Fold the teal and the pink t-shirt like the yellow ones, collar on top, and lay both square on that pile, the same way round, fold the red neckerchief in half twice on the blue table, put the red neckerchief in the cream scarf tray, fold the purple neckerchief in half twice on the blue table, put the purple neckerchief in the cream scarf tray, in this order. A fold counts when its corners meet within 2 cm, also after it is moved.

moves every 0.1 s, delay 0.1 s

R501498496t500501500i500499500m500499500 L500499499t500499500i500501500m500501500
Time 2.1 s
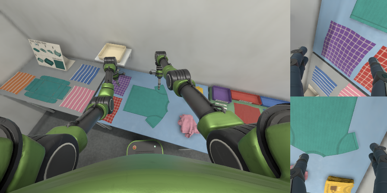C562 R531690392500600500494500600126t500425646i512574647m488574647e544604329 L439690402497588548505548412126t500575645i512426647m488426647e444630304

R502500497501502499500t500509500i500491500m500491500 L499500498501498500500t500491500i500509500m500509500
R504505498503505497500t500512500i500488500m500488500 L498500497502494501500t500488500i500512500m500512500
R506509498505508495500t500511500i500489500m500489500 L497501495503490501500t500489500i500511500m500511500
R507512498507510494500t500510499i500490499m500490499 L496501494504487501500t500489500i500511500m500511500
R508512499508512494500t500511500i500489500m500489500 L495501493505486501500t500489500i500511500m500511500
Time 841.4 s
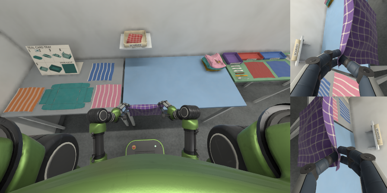C561 R528664324447549569498418557000t500494643i512506645m488507645e554647213 L470664322550549571501582443000t500507647i512496647m488495648e447647210

hold
hold
hold
hold
hold
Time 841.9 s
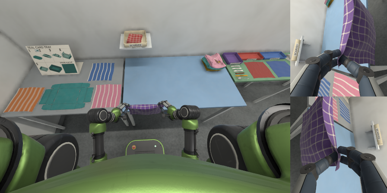C561 R528664324447549569498418557000t500494643i512506645m488507645e554647214 L470664322550549571501582443000t500507647i512496647m488495648e447647210

hold
hold
hold
hold
hold
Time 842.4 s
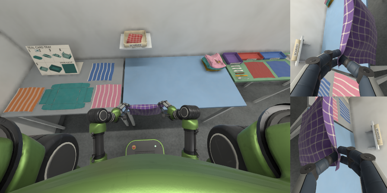C561 R528664324447549569498418557000t500494643i512506645m488507645e554647214 L470664322550549571501582443000t500507647i512496647m488495648e447647210

hold
hold
hold
hold
hold
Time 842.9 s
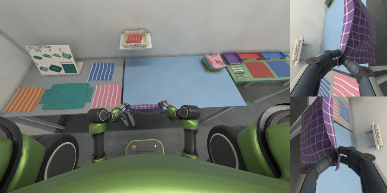C561 R528664324447549569498418557000t500494643i512506645m488507645e554647214 L470664322550549571501582443000t500507647i512496647m488495648e447647210

hold
hold
hold
hold
hold
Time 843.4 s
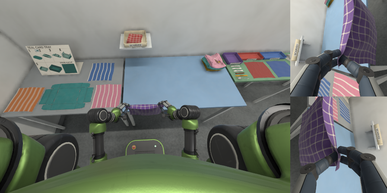C561 R528664324447549569498418557000t500494643i512506645m488507645e554647214 L470664322550549571501582443000t500507647i512496647m488495648e447647210

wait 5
R500502500499500500500 L500502500
R500504501 L500505501
R500507502 L500507502499500500500
R500508503499500500500 L500508503
R500508504499500500500 L500508504498500500500
R500508504498500500500 L500508504
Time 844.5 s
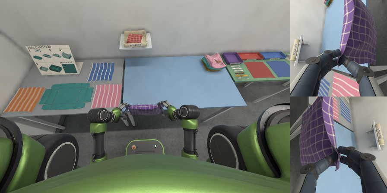C561 R528666325447550569498418558000t500494643i512506645m488507645e554647214 L470665323550550571501582442000t500507647i512496647m488495648e447647210

R500508505 L500508505
R500509506 L500508505499500500500
R500508506499500500500 L500508506499500500500
R500507507499500500500 L500508507498500500500
R499507508498500500500 L500507508
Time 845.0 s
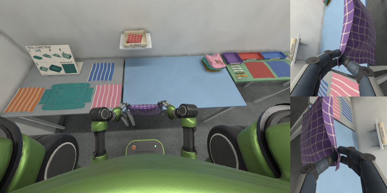C561 R528669327447551568498419559000t500494643i512506645m488507645e554648216 L470669324550551570501581441000t500507647i512496647m488495648e447648213

R499506509 L500506509
R499505511498500500500 L500505511499500500500
R500505512 L499505513498500500500
R500504514 L499504515
R500504516499500500500 L499504516
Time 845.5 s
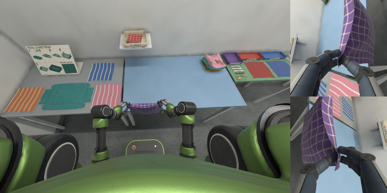C561 R528671331447552567498421561000t500494643i512506645m488507645e554650221 L470671328550552569501579439000t500507647i512496647m488495648e447650217

R499504518 L500504518499500500500
R499504520498500500500 L500504519499500500500
R499504521 L500504521498500500500
R500503522 L499503522
R500503523499500500500 L499503523
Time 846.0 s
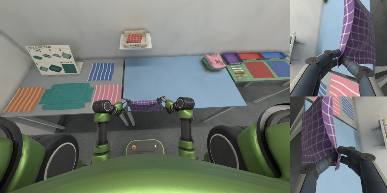C561 R528673338447554566499422563000t500494643i512506645m488507645e555652229 L470673335550553568501578438000t500507647i512496647m488495648e446652225

R499504523499500500500 L499504523499500500500
R499504524 L499504524499500500500
R499505524498500500500 L499504524498500500500
R499505524 L499505524
R499505524 L500505524
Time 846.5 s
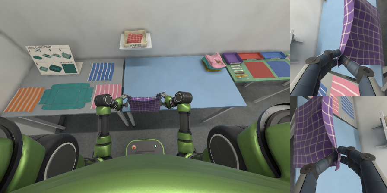C561 R528675347447554565499423564000t500494643i512506645m488507645e555654239 L470675345550555567502577436000t500507647i512496647m488495648e446654235

R499505524498500499500 L500506524499500500500
R500505525 L499506525498500500500
R500506525 L499506525
R500506527498501500500 L499506526498500500500
R499507527 L499506527
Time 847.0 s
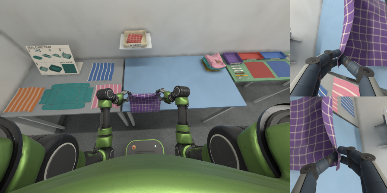C561 R527677357447556563498425566000t500494643i512506645m488507645e555654250 L470677354550556566502575434000t500507647i512496647m488495648e445654246

R499507527498500500500 L499506527498500500500
R499507527498500500500 L499507527
R500506527498500500500 L499507527498500500500
R500506527498500500500 L499507527498500500500
R500507526498500500500 L499506526498500500500
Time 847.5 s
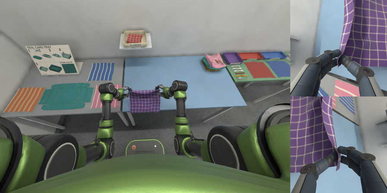C561 R527680368447558562498426568000t500494643i512506645m488507645e556654261 L469680365550558564502574432000t500507647i512496647m488495648e445654257

R499507525498500500500 L499506526498500500500
R499507525498500500500 L499506525498500500500
R499506525498500500500 L499506525498499500500
R499506525498500500500 L499506525498499500500
R499505525498500499500 L499506525498500500500
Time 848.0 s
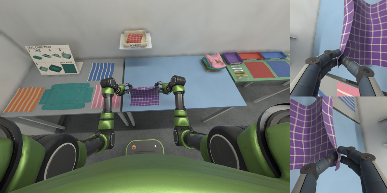C561 R527683378447560560498428570000t500494643i512506645m488507645e556652271 L469683375550560562502572430000t500507647i512496647m488495648e444652267

R499505525498500499500 L500505525498500500500
R500505525498500500500 L499505525498500500500
R500505525498500500500 L499506525498500500500
R500505524498501500500 L499506524498500500500
R499505523 L499505523498500500500
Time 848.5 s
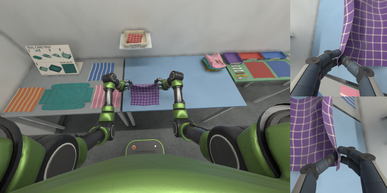C561 R527686388447562558498431572000t500494643i512506645m488507645e556649282 L469686385550561561502570428000t500507647i512496647m488495648e444648278

R499505521498500500500 L499505521
R499506520 L500505520498500500500
R499505519499500500500 L500506519
R500506518499500500500 L500506518
R500506516 L499506516499500501500
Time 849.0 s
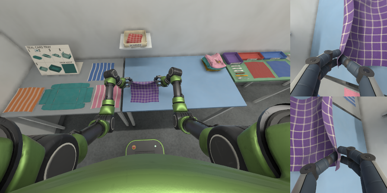C561 R527688397447563557498432573000t500494643i512506645m488507645e556645291 L469688394551563559502568426000t500507647i512496647m488495648e444644287

R500506514 L499506514
R500506513 L499506513
R499507511 L500507511
R499507510 L500507510
R499508509 L500508509
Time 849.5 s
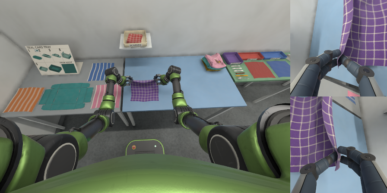C561 R527691402447563556498433574000t500494643i512506645m488507645e556641297 L469691400550564558501567426000t500507647i512496647m488495648e443641294

R500508508 L499508508
R500508508 L499508508
R500508507 L499508507
R500508506 L500508506
R500508506 L500508505
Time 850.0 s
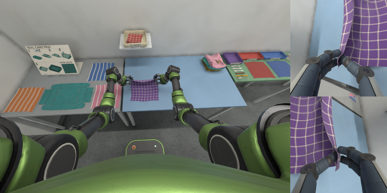C561 R526695406447563556498433574000t500494643i512506645m488507645e556639301 L469695404550564558501567426000t500507647i512496647m488495648e443638298

R500508505 L500508504
R500507504 L500507504
R500506503 L500506504
hold
R500502500 L500502500
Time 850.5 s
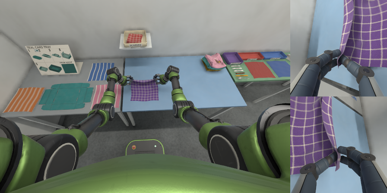C561 R526698409447563556498433574000t500494643i512506645m488507645e556636304 L469698406550564558501567426000t500507647i512496647m488495648e443636301

hold
hold
R500499499
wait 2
R500501497 L500501498
R500502495 L500502496
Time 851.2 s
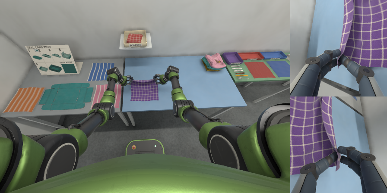C561 R526699409447563556498433574000t500494643i512506645m488507645e556636305 L469699406550564558501567426000t500507647i512496647m488495648e443636301

R500504493 L500504494
R500504493 L500505493
R500505492 L500505492
R501505491 L501505491
R501506489 L501506490
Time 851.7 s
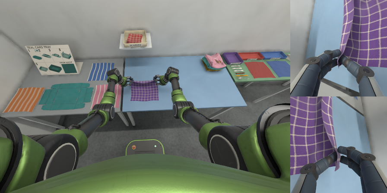C561 R526700407447563556498433574000t500494643i512506645m488507645e556637303 L469701405550564558501567426000t500507647i512496647m488495648e443637300

R501507488 L501506489
R501507487 L501507488
R501507486 L501507487
R501507485 L501507486
R501507483 L501507484
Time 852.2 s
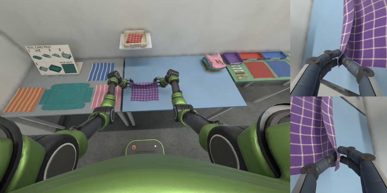C561 R527703403447563556498433574000t500494643i512506645m488507645e556640299 L469703401550564559501567426000t500507647i512496647m488495648e444639296

R501506482 L501507482
R501507480 L501506481
R501506480 L501507480
R501507479 L501507480501500499500
R501507479501500500500 L501507480
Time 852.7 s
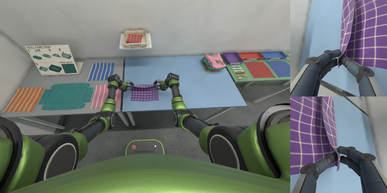C561 R527706396447563556498433574000t500494643i512506645m488507645e556644292 L469706395550564558501567426000t500507647i512496647m488495648e444643290

R501507480 L501507480
R501507480 L501507481501500500500
R501507481501500500500 L501507481501500500500
R501508481501500500500 L501508482
R501508482502500500500 L501508483502500500500
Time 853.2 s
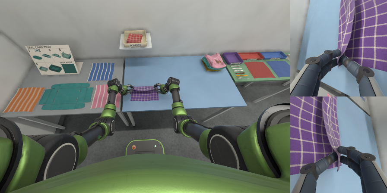C561 R527709389447563557498432573000t500494643i512506645m488507645e556647285 L470709387550563559502568426000t500507647i512496647m488495648e444647282

R501508483 L501508483
R501508484 L501508484
R501508485501500500500 L501507485501500500500
R501508486501500500500 L501507486501500500500
R501507487 L501507487
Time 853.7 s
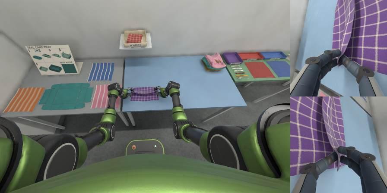C561 R528713383447562558498431572000t500494643i512506645m488507645e556650278 L470713381550562560502569428000t500507647i512496647m488495648e444649276

R501506488501500500500 L500507488501500500500
R501506488501500500500 L500506489
R501506489 L500506489501500500500
R500505491501500500500 L501505490
R500505492501500500500 L501504492501500500500
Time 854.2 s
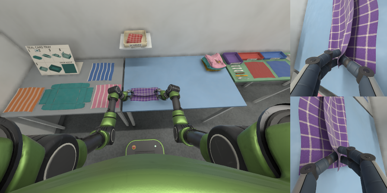C561 R528715379447561559498430571000t500494643i512506645m488507645e556651274 L470715377550561561502570428000t500507647i512496647m488495648e444651271

R500503494
hold
L500500498
hold
hold
hold
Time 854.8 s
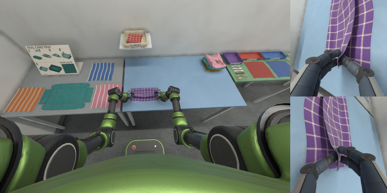C561 R528717377447561559498429571000t500494643i512506645m488507645e556652272 L470717375550561561502570429000t500507647i512496647m488495648e444651269

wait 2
R500500498 L500501498
R500501497 L499502497
R499502495 L499503495
R499503494 L499503494
R498504493 L499504493
R498505492 L499504492
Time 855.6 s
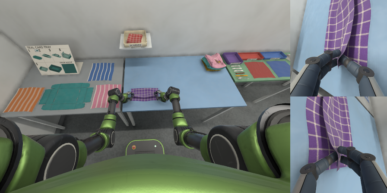C561 R528718376447561559498429571000t500494643i512506645m488507645e556652271 L470718374550561561502570429000t500507647i512496647m488495648e444651268

R498506492 L498505492
R499506492 L498505492
R499505492 L498505492
R499505492 L499505492
R499504493 L499504493
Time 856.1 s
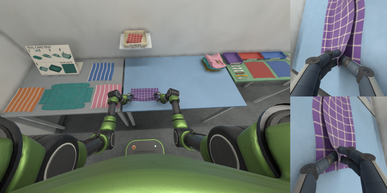C561 R527720373447561559498429571000t500494643i512506645m488507645e556652269 L469720371550561561502570429000t500507647i512496647m488495648e444652266

R499503494 L499503495
hold
L500501498
hold
hold
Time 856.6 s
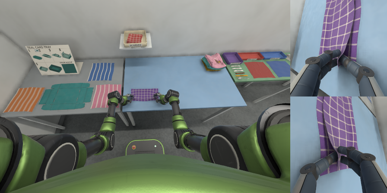C561 R527721371447561559498429571000t500494643i512506645m488507645e556653267 L469721370550561561502570429000t500507647i512496647m488495648e444652265

hold
R500497502t500501500
R500495504t500498501i500501500m500501501
R500494505t500494502i500505501m500505502
R500495504t500491502i500507501m500506502
R500496503t500490501i500509501m500508501 L500499499
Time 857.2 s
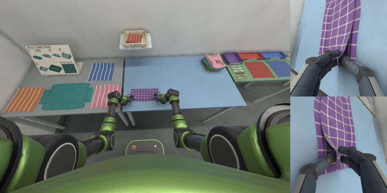C561 R527720373447561559498429571001t500491644i512508646m488510646e556653268 L469721370550561561502570429000t500507647i512496647m488495648e444652265

R500496502t500495501i500505501m500504501 Li500506497
R500496502t500494500i500507500m500506500 L500497501t500494497i500502498m500505497
Ri500505500 L500495504t500497498i500500499m500502498
R502497501m500504500 L500494505t500508498i500490499m500491498
R504498500 L500494504t500502499i500498500m500499499
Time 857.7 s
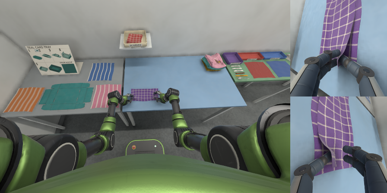C561 R527719374447561559498429571020t500481645i512518646m488518646e556652269 L469720371550561561502570429000t500507646i512495647m488494648e444652265

R507499500 L500495503t500510499i500489500m500490499
R508499500 L500496502t500504500i500496500m500496500
R509499500 L500496502t500509500i500490500m500490500
R509499499 L499497502
R510499499 L498497501t500505500
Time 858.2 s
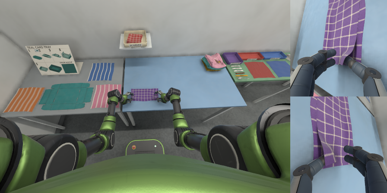C561 R530719374447561559498429571022t500480645i512519646m488519647e556652269 L469719372550561561502570429015t500516645i512485647m488485646e444652266

R510499499 L496498500
R511499500 L494499499
R511499500 L493499499
R511499500 L492499499
R510499499 L491499499
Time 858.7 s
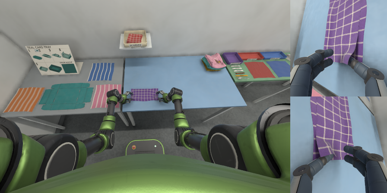C561 R534719374447561559498429571022t500480645i512519646m488519647e557652269 L467719372550561561502570429022t500520645i512481647m488481647e444652267

R510499499 L490499499
R509499499 L490499498
R508499500 L490499498
R508499500 L491499499
R506497500 L491499499
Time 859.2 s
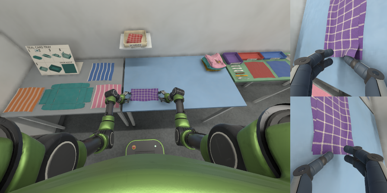C561 R537718374447561559498429571022t500480645i512519646m488519647e558652270 L464718372550561561502570429022t500520645i512481647m488481647e443652267

R505494500499499500500t500499500m500501500 L491499499
R503492500499498500500 L492499499
R502491500498498500500 L493499499
hold
L497500499
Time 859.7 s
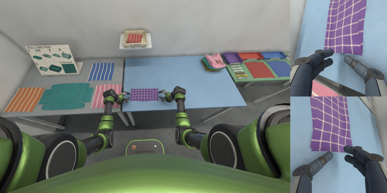C561 R539716374446562557497430572023t500479645i512519646m488520647e558652271 L461718372550561561502570429022t500520645i512481647m488481647e443652267

R500498499
hold
L500499499
hold
R500498499i500501500
R500496500500499500500 L499496499500498500500
R501494501499498500500t500499500m500501500 L498493499499497500500t500501500
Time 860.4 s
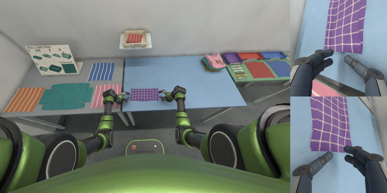C561 R539716374446562557497431572023t500479645i512519646m488520647e558652271 L460718372550561561502570429022t500520645i512481647m488481647e442652267

R501492502498497500500 L497491500499496500500
R501492502498497500500i500501500 L497489500498496500500i500499500m500499500
R500492502498496500500 L497489501498495500500
R499493502497495500500t500499500i500501500m500501500 L498489501498494500500t500501500
R498494503497494499500 L499490501497493500500
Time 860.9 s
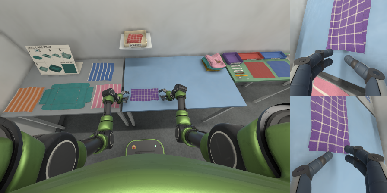C561 R539713375444563553494433574025t500478645i512521647m488521647e559651273 L459715373547562563505569428024t500521645i512480647m488480647e442652266

R496494504497493499500t500499500i500501500 L500491501497492500500t500501500i500499500m500499500
R494494505497492499500 L502492502497490499500
R491495505497491500500t500499500i500501500m500501500 L505494502497488499500t500501500i500498500m500498500
R489495506497490500500 L509494504497486499500i500499500m500499500
R488496506497489499500t500499500i500501500m500501500 L513494504497484499500t500501500i500499500m500499500
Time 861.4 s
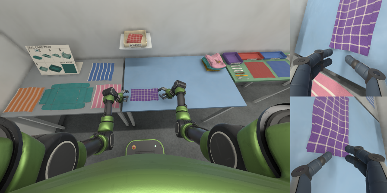C561 R537711377439566545486436575028t500477645i512522647m488522647e559649280 L459712374539565566515566426026t500522645i512479647m488479647e443652265

R488496507497489499500m500501500 L516494505496482499500t500501500m500499500
R487497506496489499500 L519495505496481498500t500501500i500499500
R487498505497489499500 L520496505496480498500t500501500m500499500
R487498504497489499500 L520497505497480498500
R488499503498490499500 L520498504498481498500
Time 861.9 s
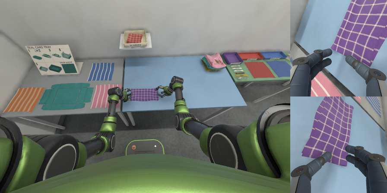C561 R532711379434568532474439575029t500476645i512522647m488523647e558646289 L465711376523568570534561429029t500524646i512478647m488478647e445653263

R488500503498491499500 L519499503498482498500
R487502503498491499500 L519501502498483498500
R487503503498491499500 L518502503498483498500
R487504503498492499500 L519504503499484499500
R487505502499493499500 L519505502499485499500
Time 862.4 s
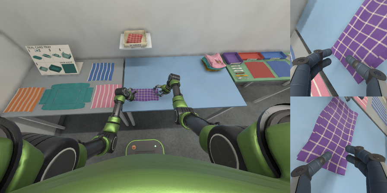C561 R527711381432570522464442573029t500476645i512522647m488523647e557642296 L472711378508570571552558438029t500524646i512478647m488477647e447653263

R487505502499493499500 L519506501499487499500
R488505502499493499500 L518506501499487498500
R488505501499493499500 L517506501499488498500
R489505501499494499500 L516506501499489498500
R492505500 L511505500499492499500
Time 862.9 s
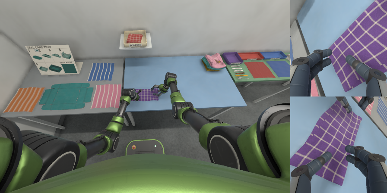C561 R522714382431571514456443570029t500476645i512522647m488523647e555638303 L479714378496571571563557447029t500524646i512478647m488477647e450652265

R496504500 L506504499
R498504499 L502505499
R499504499 L501505499
R500505499 L500506499
R500506499 L500506499
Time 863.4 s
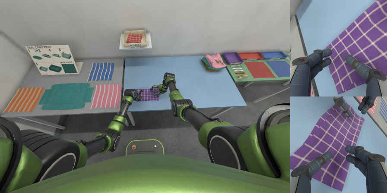C561 R521716382431571512454444569029t500476645i512522647m488523647e554635306 L481716378492571570567556451029t500524646i512478647m488477647e451652266

R500507499 L500507499
R500507499 L500507499
R500506498 L500507499
R500506498 L500506499
R500505498 L500505499
